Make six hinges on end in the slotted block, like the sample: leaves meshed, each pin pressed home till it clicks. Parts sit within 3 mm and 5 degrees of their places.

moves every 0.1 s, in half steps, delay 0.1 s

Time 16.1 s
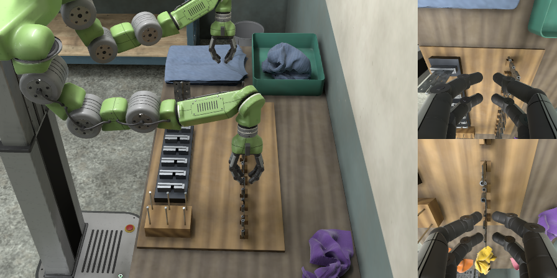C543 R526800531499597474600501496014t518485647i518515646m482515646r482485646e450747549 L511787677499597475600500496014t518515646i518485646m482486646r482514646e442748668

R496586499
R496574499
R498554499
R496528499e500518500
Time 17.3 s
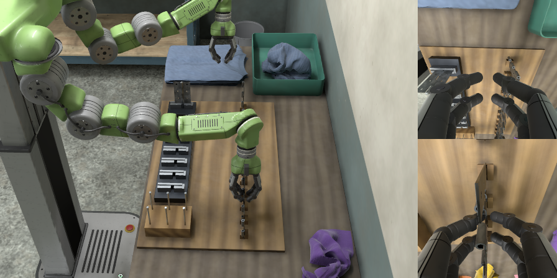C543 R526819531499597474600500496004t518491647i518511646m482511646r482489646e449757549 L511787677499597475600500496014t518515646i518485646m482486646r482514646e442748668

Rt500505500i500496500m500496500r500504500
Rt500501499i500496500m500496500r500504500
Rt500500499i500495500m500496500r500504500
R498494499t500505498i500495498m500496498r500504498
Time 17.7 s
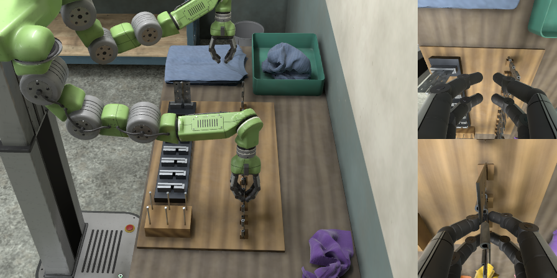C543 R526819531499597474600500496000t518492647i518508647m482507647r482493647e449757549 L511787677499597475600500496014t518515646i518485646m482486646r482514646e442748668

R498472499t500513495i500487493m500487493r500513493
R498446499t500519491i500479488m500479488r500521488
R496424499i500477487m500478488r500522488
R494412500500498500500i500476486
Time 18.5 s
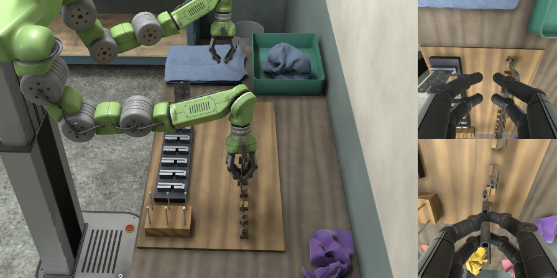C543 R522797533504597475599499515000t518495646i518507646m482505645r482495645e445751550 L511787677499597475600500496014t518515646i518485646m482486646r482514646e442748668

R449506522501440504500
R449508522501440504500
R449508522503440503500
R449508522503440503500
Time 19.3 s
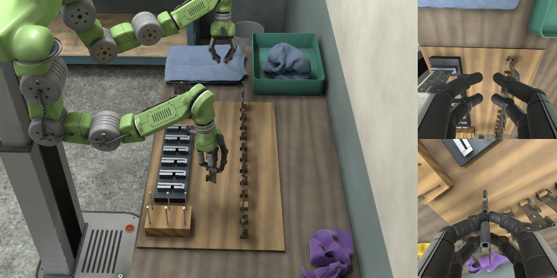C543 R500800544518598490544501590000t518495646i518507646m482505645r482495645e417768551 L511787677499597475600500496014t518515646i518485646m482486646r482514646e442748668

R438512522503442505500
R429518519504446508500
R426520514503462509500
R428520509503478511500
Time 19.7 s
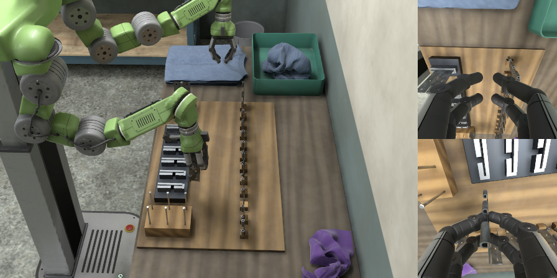C543 R487803549517599498509500600000t518495646i518507646m482505645r482495645e405772551 L511787677499597475600500496014t518515646i518485646m482486646r482514646e442748668

R437520505501490511500
R453516502501498509500
R473510500502500507500
hold
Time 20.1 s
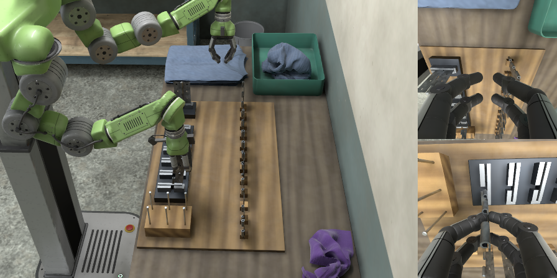C543 R476806550511599500504500600000t518495646i518507646m482505645r482495645e398772551 L511787677499597475600500496014t518515646i518485646m482486646r482514646e442748668

hold
hold
R499504497501500503500
R499508496503500503500
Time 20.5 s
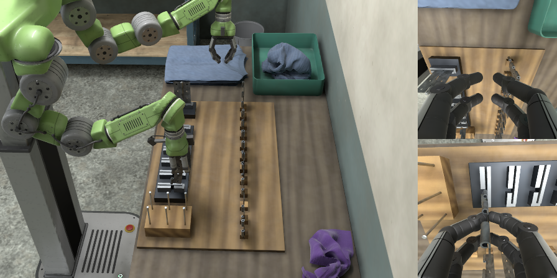C543 R477807550510600500505499600000t518495646i518507646m482505645r482495645e398772551 L511787677499597475600500496014t518515646i518485646m482486646r482514646e442748668

R499510496
R499508497
R504506499
R508504501
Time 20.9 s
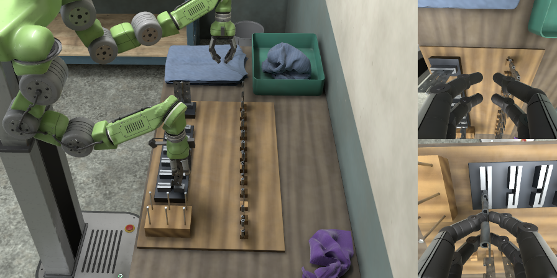C543 R477809549509600501505498600000t518495646i518507646m482505645r482495645e399772550 L511787677499597475600500496014t518515646i518485646m482486646r482514646e442748668

R503506499499500496500
R492510499499500491500
R485512500500500487500
R481514500499500483500
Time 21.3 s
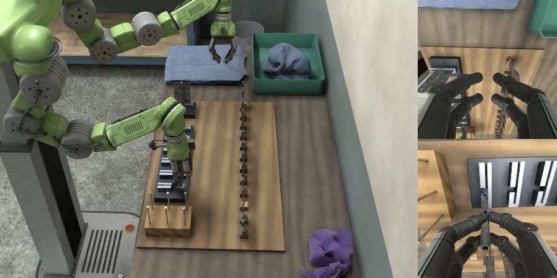C543 R477811549513599501504499600000t518495646i518507646m482505645r482495645e397774550 L511787677499597475600500496014t518515646i518485646m482486646r482514646e442748668

R482514498499500483500
R485512500500500487500
R492506499501500492500
R496504499
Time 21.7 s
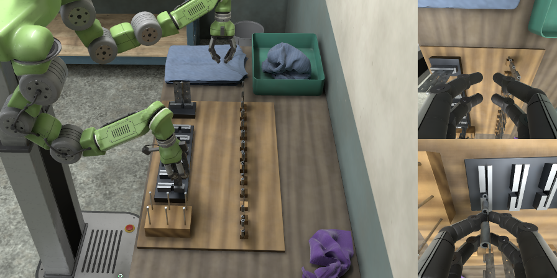C543 R474813549524597501504498600000t518495646i518507646m482505645r482495645e387780551 L511787677499597475600500496014t518515646i518485646m482486646r482514646e442748668

hold
hold
hold
hold
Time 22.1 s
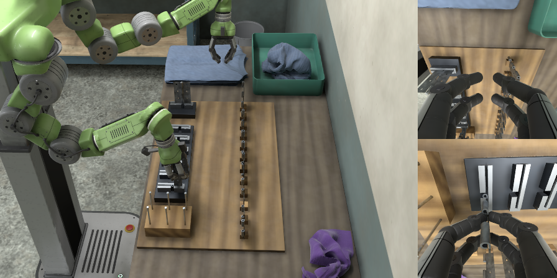C543 R475814549524597501504498600000t518495646i518507646m482505645r482495645e387780551 L511787677499597475600500496014t518515646i518485646m482486646r482514646e442748668

R498500499t500512495i500481490m500484492r500516492
Rt500504498i500493497m500494497r500506497
Rt500499500i500501500m500501500r500499500
Ri500501500m500501500r500499500
Rt500498500i500501500m500501500r500499500
Rt500498500i500502500m500502500r500498500
Rt500493500i500505500m500505500r500495500
Rt500493500i500506500m500506501r500494501
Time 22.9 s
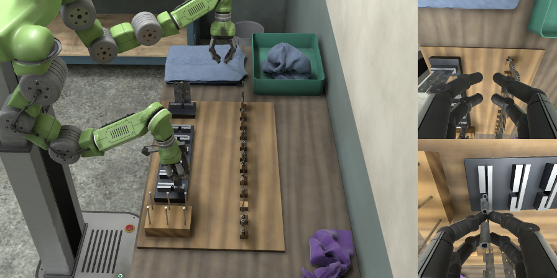C543 R475814550524597501504498600002t518492647i518510647m482508646r482492646e387780551 L511787677499597475600500496014t518515646i518485646m482486646r482514646e442748668

Ri500504500r500495501
Rr500496501
R498496499m500502500r500498500
R498476499
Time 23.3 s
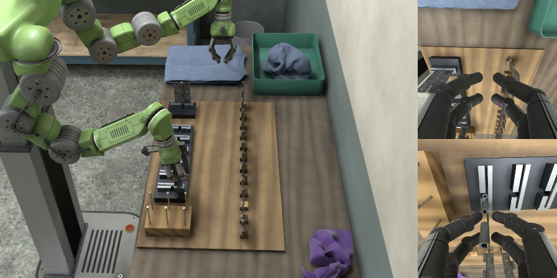C543 R475814550524597501504498600013t518485647i518515647m482514647r482486647e387780551 L511787677499597475600500496014t518515646i518485646m482486646r482514646e442748668

R498450499
R498428499e521476498
R500422500500504500500e532472500
R514428502500516500500
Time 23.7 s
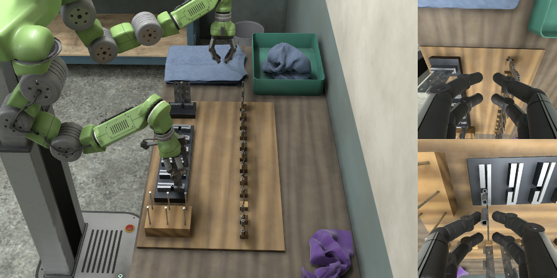C543 R475802550524597501505498600014t518485647i518515647m482515647r482486646e391775551 L511787677499597475600500496014t518515646i518485646m482486646r482514646e442748668

R532442506499528502500
R551468510499544502500
R563492512498554499500
R567504513499558497500
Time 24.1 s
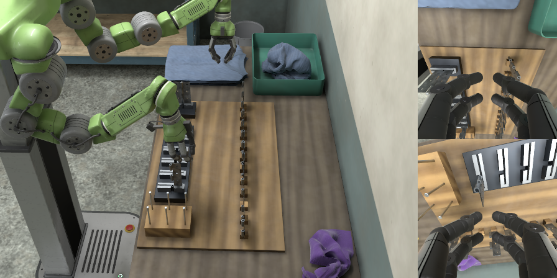C543 R481792551523597495525499597014t518485647i518515647m482515647r482486646e399769551 L511787677499597475600500496014t518515646i518485646m482486646r482514646e442748668

R569506514499560497500
R569504516499560497500
R567504515499560497500
R567504513499560497500
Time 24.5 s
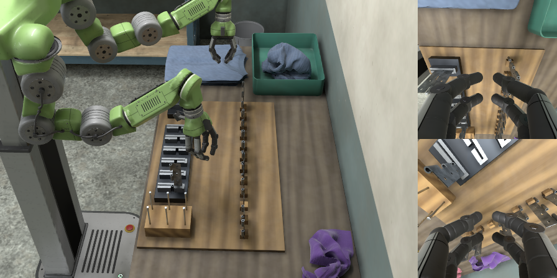C543 R496794554518597485564500577014t518485647i518515647m482515647r482486646e414763555 L511787677499597475600500496014t518515646i518485646m482486646r482514646e442748668

R569506514501560498500
R569506514501560498500
R570504512499560497500
R568504511499558497500e584454519
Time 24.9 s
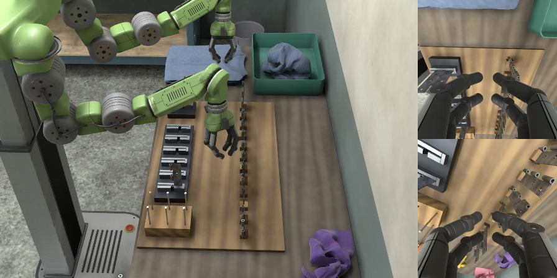C543 R513795557508597477593501536014t518485647i518515647m482515647r482486646e436751560 L511787677499597475600500496014t518515646i518485646m482486646r482514646e442748668

R565504512499554497500e583452516
R551504510499544496500e567456513
R536502505499532496500e548470507
R516502501501516498500e528492503 Le504498501
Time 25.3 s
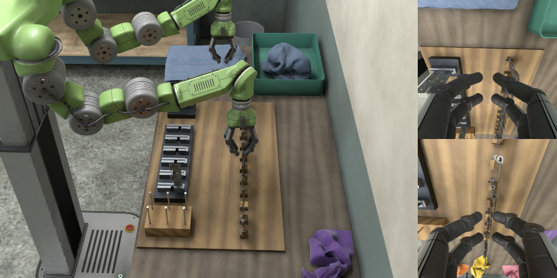C543 R526796560499597474600501500014t518485647i518515647m482515647r482486646e451741563 L512787677499597475600500496014t518515646i518485646m482486646r482514646e442748668

hold
hold
R495500496501500498500
hold
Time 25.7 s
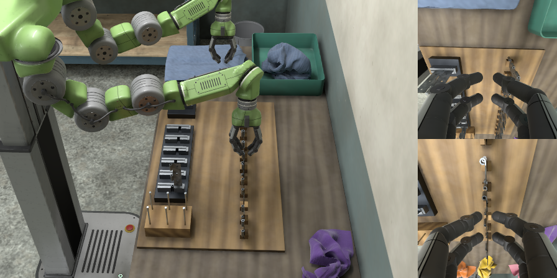C543 R527796560499597474600500496014t518485647i518515647m482515647r482486646e452742563 L511787677499597475600500496014t518515646i518485646m482486646r482514646e442748668

hold
R498498499
hold
R496514499
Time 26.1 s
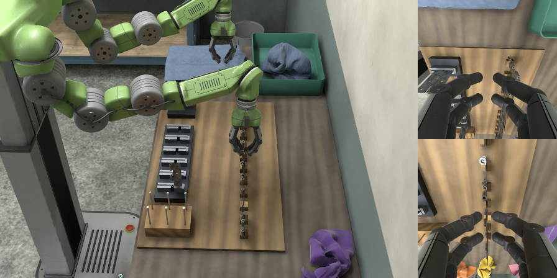C543 R527796560499597474600500496014t518485647i518515647m482515647r482486646e451742563 L511787677499597475600500496014t518515646i518485646m482486646r482514646e442748668

R497542497
R499568497500498500500
R499584497
R496582499
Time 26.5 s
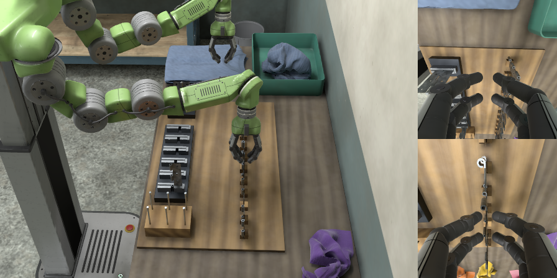C543 R527809560499597474600501496014t518485647i518515647m482515647r482486646e452748563 L511787677499597475600500496014t518515646i518485646m482486646r482514646e442748668

R496566499
R498540499
R496516499
hold
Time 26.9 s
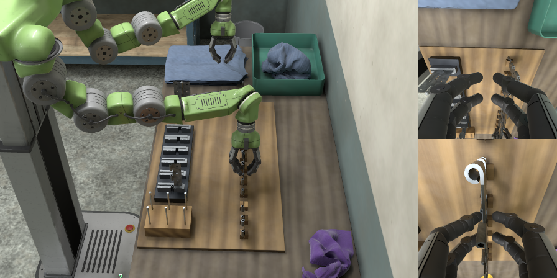C543 R528819560499597474600500496014t518485647i518515647m482515647r482486646e452752563 L511787677499597475600500496014t518515646i518485646m482486646r482514646e442748668

hold
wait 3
R497496497
hold
hold
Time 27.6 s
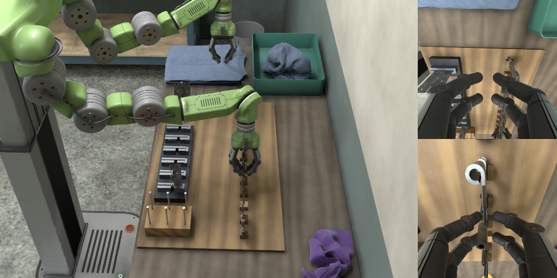C543 R527819560499597474600500497014t518485647i518515647m482515647r482486646e451753563 L511787677499597475600500496014t518515646i518485646m482486646r482514646e442748668

hold
Rt500506500i500495500m500495500r500505500
hold
Rt500506500i500495500m500495500r500505500
Rt500506500i500495500m500495500r500505500
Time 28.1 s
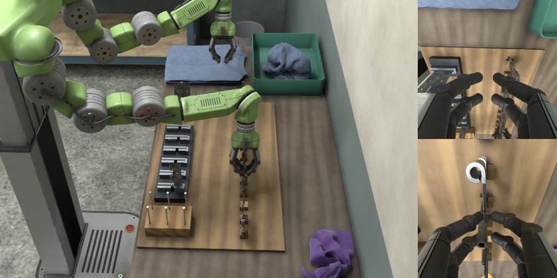C543 R527819560499597474600500496005t518491647i518511647m482511647r482489647e451753563 L511787677499597475600500496014t518515646i518485646m482486646r482514646e442748668

Ri500495500m500495500r500505500
Rt500501500i500495500m500495500r500505500
Rt500507496i500491496m500492496r500508496
Rt500513493i500483491m500484491r500516491
